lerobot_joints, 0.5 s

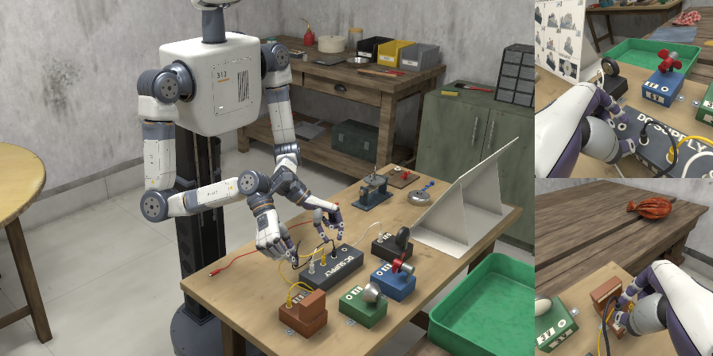R joints 9 15 -20 113 -17 -77 95, 576 -202 162, 53 31 -79, 51 -86 0, 1, tips 14 35 125, 16 57 125, 6 45 63, -10 43 56, -22 42 51. L joints 12 1 -48 97 -41 -87 108, 525 19 96, 48 -18 -86, -56 -81 -14, 12, tips 15 -28 124, 15 -65 126, 7 -44 73, -10 -40 66, -22 -39 59. Torso joints 832. Base. Camera 1298 -981 937, -64 62 -46, 70 72 -2
{"right_j1.pos": 8.9, "right_j2.pos": 14.9, "right_j3.pos": -20.0, "right_j4.pos": 112.6, "right_j5.pos": -16.6, "right_j6.pos": -77.3, "right_j7.pos": 95.1, "right_grip.pos": 1, "right_thumb_x.pos": 13.6, "right_thumb_y.pos": 35.0, "right_thumb_z.pos": 124.7, "right_index_x.pos": 15.9, "right_index_y.pos": 56.9, "right_index_z.pos": 125.3, "right_middle_x.pos": 6.1, "right_middle_y.pos": 45.0, "right_middle_z.pos": 62.7, "right_ring_x.pos": -10.0, "right_ring_y.pos": 43.1, "right_ring_z.pos": 55.7, "right_little_x.pos": -22.0, "right_little_y.pos": 42.2, "right_little_z.pos": 51.0, "left_j1.pos": 12.3, "left_j2.pos": 0.7, "left_j3.pos": -47.7, "left_j4.pos": 96.5, "left_j5.pos": -40.9, "left_j6.pos": -86.9, "left_j7.pos": 107.5, "left_grip.pos": 12, "left_thumb_x.pos": 14.6, "left_thumb_y.pos": -28.0, "left_thumb_z.pos": 124.3, "left_index_x.pos": 15.4, "left_index_y.pos": -65.4, "left_index_z.pos": 125.8, "left_middle_x.pos": 6.5, "left_middle_y.pos": -44.0, "left_middle_z.pos": 73.5, "left_ring_x.pos": -10.3, "left_ring_y.pos": -40.2, "left_ring_z.pos": 65.7, "left_little_x.pos": -21.7, "left_little_y.pos": -38.8, "left_little_z.pos": 59.4, "t1.pos": 832.2, "forward.pos": 0.0, "left.pos": 0.0, "turn_left.pos": 0.0}

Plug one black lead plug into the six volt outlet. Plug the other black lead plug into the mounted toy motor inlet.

{"right_j1.pos": 10.9, "right_j2.pos": 12.5, "right_j3.pos": -22.8, "right_j4.pos": 109.7, "right_j5.pos": -19.3, "right_j6.pos": -77.6, "right_j7.pos": 96.7, "right_grip.pos": 0, "right_thumb_x.pos": 15.2, "right_thumb_y.pos": 46.0, "right_thumb_z.pos": 121.7, "right_index_x.pos": 17.3, "right_index_y.pos": 47.2, "right_index_z.pos": 121.9, "right_middle_x.pos": 6.0, "right_middle_y.pos": 45.0, "right_middle_z.pos": 62.6, "right_ring_x.pos": -10.1, "right_ring_y.pos": 43.3, "right_ring_z.pos": 55.5, "right_little_x.pos": -21.5, "right_little_y.pos": 41.8, "right_little_z.pos": 51.2, "left_j1.pos": 12.5, "left_j2.pos": 10.6, "left_j3.pos": -51.2, "left_j4.pos": 114.9, "left_j5.pos": -37.3, "left_j6.pos": -104.4, "left_j7.pos": 79.7, "left_grip.pos": 12, "left_thumb_x.pos": 14.6, "left_thumb_y.pos": -28.1, "left_thumb_z.pos": 124.3, "left_index_x.pos": 15.3, "left_index_y.pos": -65.1, "left_index_z.pos": 125.8, "left_middle_x.pos": 6.5, "left_middle_y.pos": -44.1, "left_middle_z.pos": 73.7, "left_ring_x.pos": -10.4, "left_ring_y.pos": -40.4, "left_ring_z.pos": 65.0, "left_little_x.pos": -21.1, "left_little_y.pos": -39.1, "left_little_z.pos": 59.5, "t1.pos": 832.0, "forward.pos": 0.0, "left.pos": -0.1, "turn_left.pos": 0.0}
